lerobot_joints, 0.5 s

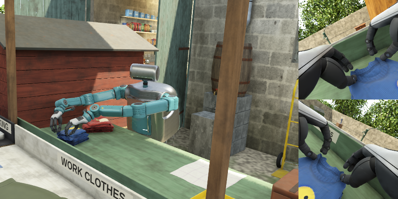R joints 90 31 -65 54 96 -42 -10, 767 -176 80, 15 42 -90, 88 35 31, 17, tips 16 32 123, 21 63 125, 4 64 124. L joints 102 -2 -94 56 36 -51 90, 745 -83 81, 33 -29 -90, -94 -10 -31, 18, tips 16 -30 123, 21 -61 124, 4 -64 124. Torso joints 168. Base. Camera 1822 1481 718, -75 -63 -20, -66 75 6
{"right_j1.pos": 89.8, "right_j2.pos": 30.6, "right_j3.pos": -65.1, "right_j4.pos": 53.5, "right_j5.pos": 96.0, "right_j6.pos": -42.1, "right_j7.pos": -10.2, "right_grip.pos": 17, "right_thumb_x.pos": 15.6, "right_thumb_y.pos": 32.0, "right_thumb_z.pos": 122.8, "right_index_x.pos": 21.2, "right_index_y.pos": 62.6, "right_index_z.pos": 124.5, "right_middle_x.pos": 4.1, "right_middle_y.pos": 64.3, "right_middle_z.pos": 124.2, "left_j1.pos": 101.7, "left_j2.pos": -2.3, "left_j3.pos": -93.7, "left_j4.pos": 56.2, "left_j5.pos": 36.4, "left_j6.pos": -51.4, "left_j7.pos": 90.2, "left_grip.pos": 19, "left_thumb_x.pos": 16.1, "left_thumb_y.pos": -29.7, "left_thumb_z.pos": 122.8, "left_index_x.pos": 20.5, "left_index_y.pos": -60.6, "left_index_z.pos": 123.9, "left_middle_x.pos": 4.0, "left_middle_y.pos": -64.5, "left_middle_z.pos": 124.5, "t1.pos": 167.6, "forward.pos": 0.0, "left.pos": 0.0, "turn_left.pos": 0.0}

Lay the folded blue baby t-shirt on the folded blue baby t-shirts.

{"right_j1.pos": 92.5, "right_j2.pos": 31.7, "right_j3.pos": -64.8, "right_j4.pos": 55.4, "right_j5.pos": 94.9, "right_j6.pos": -44.6, "right_j7.pos": -7.4, "right_grip.pos": 33, "right_thumb_x.pos": 14.6, "right_thumb_y.pos": 24.0, "right_thumb_z.pos": 124.8, "right_index_x.pos": 21.2, "right_index_y.pos": 69.0, "right_index_z.pos": 125.2, "right_middle_x.pos": 4.1, "right_middle_y.pos": 70.3, "right_middle_z.pos": 125.2, "left_j1.pos": 104.2, "left_j2.pos": -1.1, "left_j3.pos": -91.7, "left_j4.pos": 58.9, "left_j5.pos": 38.2, "left_j6.pos": -54.2, "left_j7.pos": 88.5, "left_grip.pos": 32, "left_thumb_x.pos": 14.7, "left_thumb_y.pos": -24.0, "left_thumb_z.pos": 124.2, "left_index_x.pos": 21.6, "left_index_y.pos": -69.9, "left_index_z.pos": 125.2, "left_middle_x.pos": 4.0, "left_middle_y.pos": -70.3, "left_middle_z.pos": 125.5, "t1.pos": 167.7, "forward.pos": 0.0, "left.pos": -0.1, "turn_left.pos": 0.0}
